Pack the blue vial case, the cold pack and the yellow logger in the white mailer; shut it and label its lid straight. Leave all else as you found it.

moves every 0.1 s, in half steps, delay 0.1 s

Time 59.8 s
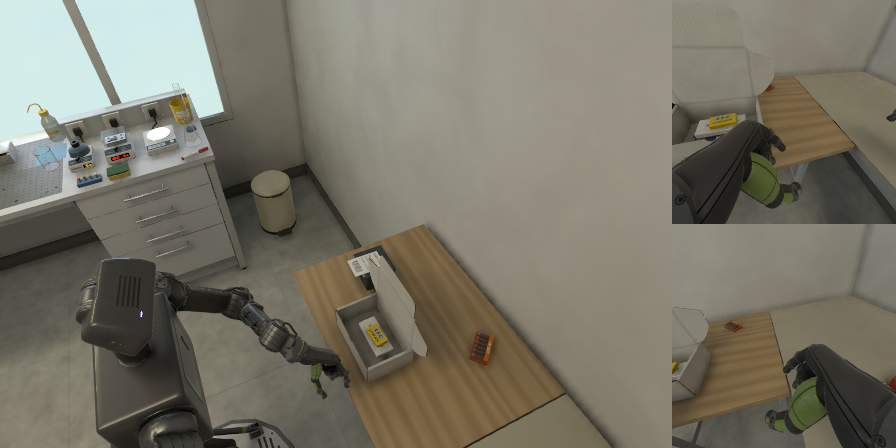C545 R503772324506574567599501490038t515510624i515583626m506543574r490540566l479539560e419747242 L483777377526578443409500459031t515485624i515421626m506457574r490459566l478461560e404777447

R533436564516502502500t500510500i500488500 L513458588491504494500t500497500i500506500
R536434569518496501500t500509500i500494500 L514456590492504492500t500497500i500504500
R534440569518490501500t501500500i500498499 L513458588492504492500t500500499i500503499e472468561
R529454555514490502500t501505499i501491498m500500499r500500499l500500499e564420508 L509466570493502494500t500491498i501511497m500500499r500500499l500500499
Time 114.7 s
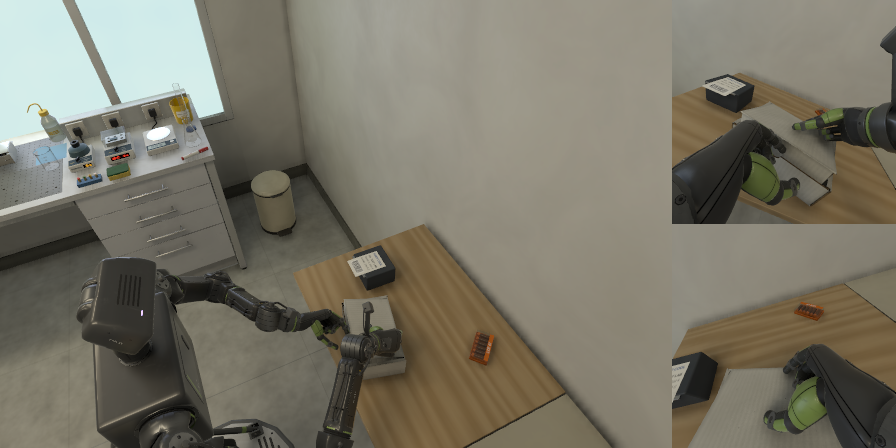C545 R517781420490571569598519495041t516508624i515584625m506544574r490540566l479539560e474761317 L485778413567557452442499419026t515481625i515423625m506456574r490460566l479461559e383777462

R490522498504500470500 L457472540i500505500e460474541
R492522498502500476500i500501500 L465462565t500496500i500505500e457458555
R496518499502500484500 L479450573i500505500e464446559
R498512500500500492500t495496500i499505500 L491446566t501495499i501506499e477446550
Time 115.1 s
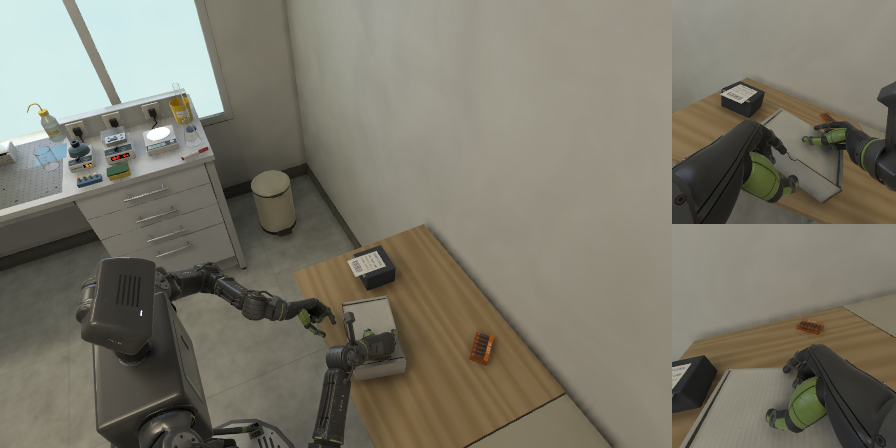C545 R516784420505569572600497495038t516511625i515584625m506544574r490540566l479539560e470767313 L476772422566557452442500419020t515476625i515426626m506457574r490460566l479461559e375772471

R500496500t494494500i500505500 L500464541t500499500i500503500e490466531
R500476498t493493499 L500486515t500493499i500507499m500500499
R506450483t493493499 Lt499502500i499500500m501500500
R512434468t499496500 Lt500503500m500500501
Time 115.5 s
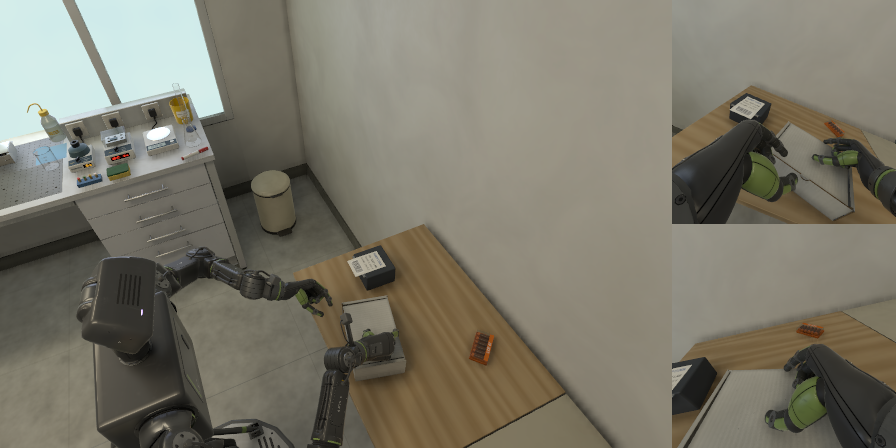C545 R516783420507569572600494496044t513507625i515589625m506544574r490540566l479539560e470767313 L475765431566557452441499419014t515473624i515432625m506457574r490460566l479461559e372764478

R509454473t503499500 L495498495m500500501
Rt504501500
R500496500t503501500
hold
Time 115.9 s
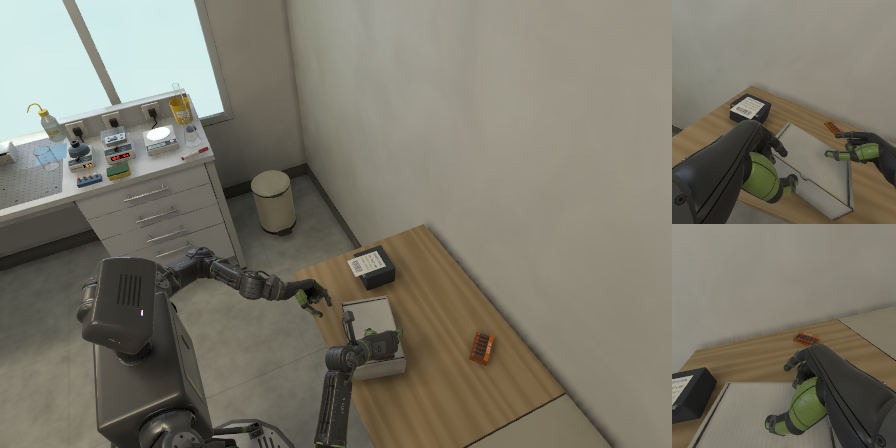C545 R518774416508569572600494495048t513504624i515589625m506544574r490540566l479539560e472763310 L475765431566557452441500419017t515476624i515431625m506457574r490460566l479461559e371764478

hold
hold
R499496496
hold
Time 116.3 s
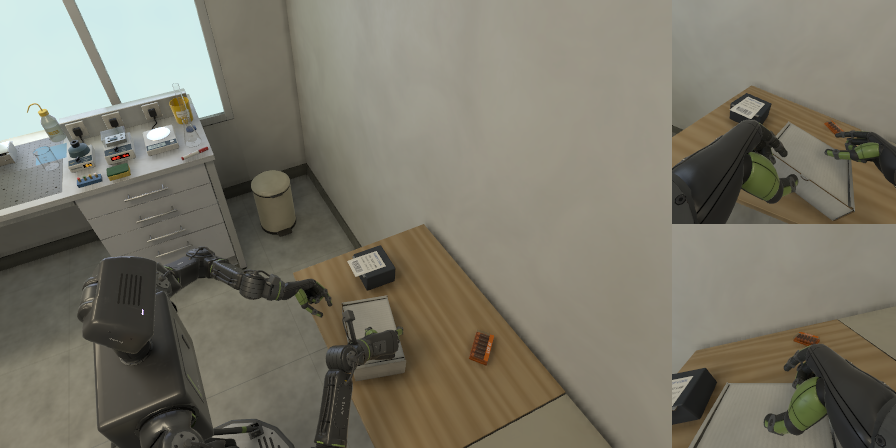C545 R518774416508569572600493495047t515504624i515589625m506544574r490540566l479539560e472763310 L475765431566557452441500419017t515476624i515431625m506457574r490460566l479461559e371764478

hold
hold
R507508471501490504500t500512500i500488500 L506500518513502499500
R514516444502478507500e506476427 L513504538527504501500
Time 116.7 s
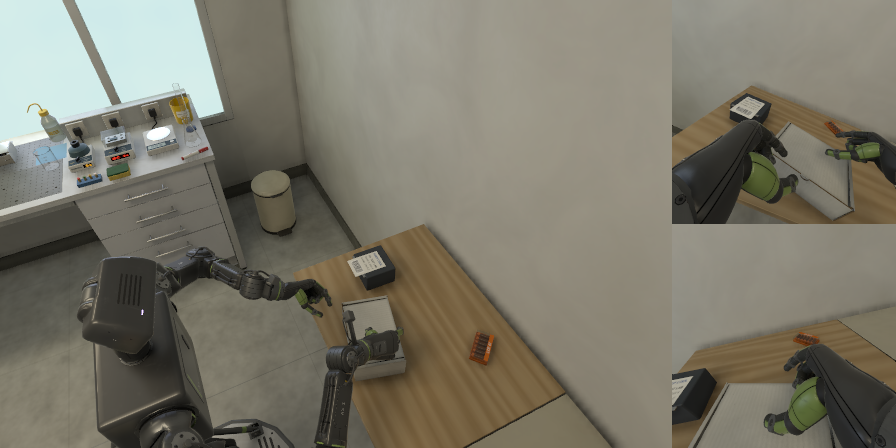C545 R518774416507569573600494496047t515505624i515589625m506544574r490540566l479539560e472763310 L475765431566558452441500419017t515476624i515431625m506457574r490460566l479461559e371764478

R519516435504476507500t500511500i500489500 L518506550532504502500
R514512444504480507500t500510500i500488500 L520504553534504503500
R509506465501488504500t500509500i500495500 L519506554535506501500
Rt500507500i500494500 L519506554535506501500
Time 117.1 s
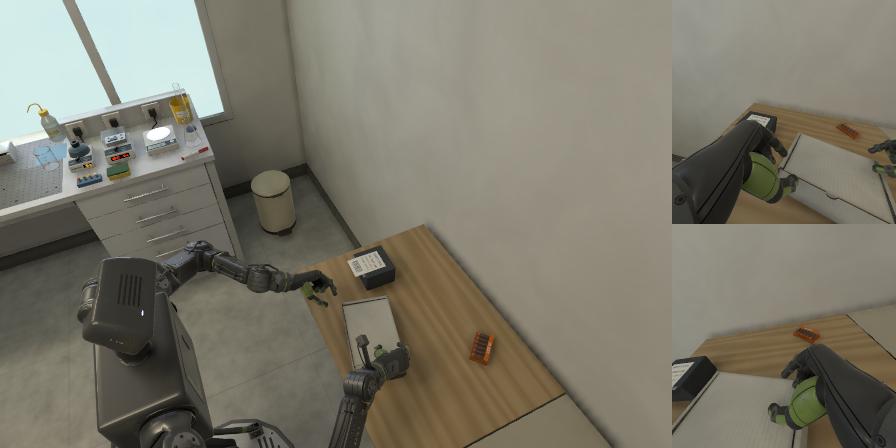C545 R521778403492567574599500511023t515520624i515572626m506544574r490540566l479539560e473758295 L479767443564569465438519424017t515476624i515431625m506457574r490460566l479461559e371759481

Rt501502500i501493499m500500499l500500499 L517506556535506501500
R498498501500500500500t501513496i502481495m500500497r500500498l500500498 L517506554534506503500
Rt500505499i500494499m499500500r499500500l500500499 L517508554534504503500e503480511
R499498498t500499500i499506501m500500501r500500501l500500501 L520506553535504501500e504482509
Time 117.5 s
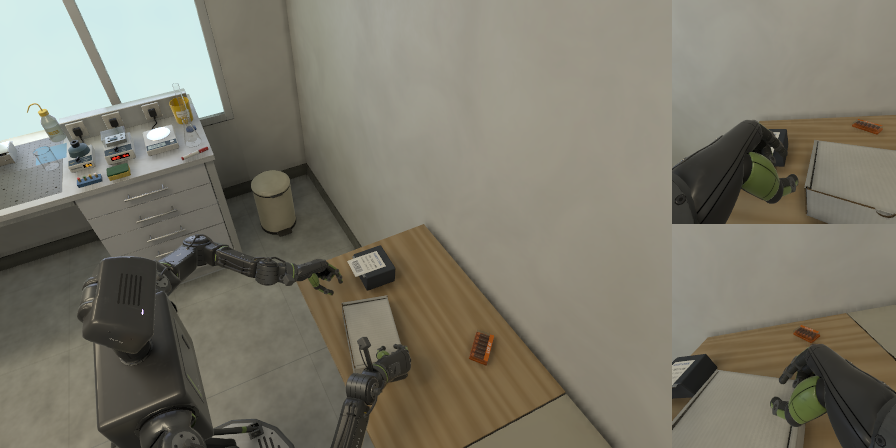C545 R521778403491567573599500513006t515530623i517559623m507544573r490540565l479539559e473757293 L484769455562577481435536434017t515476624i515431625m506457574r490460566l479461559e371755484

Rt500494502r500500501 L520506553535506501500
L518508552535506501500
L517508554535504501500
L517508554535504501500
